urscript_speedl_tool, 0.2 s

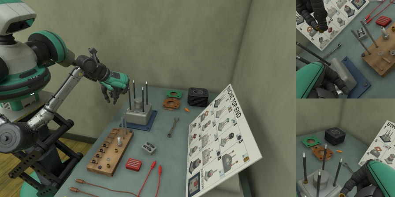R -125 352 689, -3 92 40, 98 -5 19, 1, tips 15 36 125, 16 59 126, 7 45 63, -10 43 56, -22 42 51. L -199 453 771, -1 100 1, -90 -1 43, 9, tips 15 -30 124, 15 -65 125, 6 -43 74, -10 -40 66, -22 -39 59. Base. Camera 582, -1 49 87, 100 1 0

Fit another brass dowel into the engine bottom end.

speedl(in_tool([0.110, 0.200, -0.021, -0.25, -0.03, 0.52]), a=5) # right
rq_move(254) # right
set_thumb([0.000, 0.000, 0.000]) # right
set_index([0.000, 0.000, 0.000]) # right
set_middle([0.000, 0.000, 0.000]) # right
set_ring([0.000, 0.000, 0.000]) # right
set_little([0.000, 0.000, 0.000]) # right
speedl(in_tool([0.000, 0.000, 0.000, 0.00, 0.00, 0.00]), a=5) # left
rq_move(232) # left
set_thumb([0.000, 0.000, 0.000]) # left
set_index([0.000, 0.000, 0.000]) # left
set_middle([0.000, 0.000, 0.000]) # left
set_ring([0.000, 0.000, 0.000]) # left
set_little([0.000, 0.000, 0.000]) # left
set_base([0.000, 0.000, 0.00])
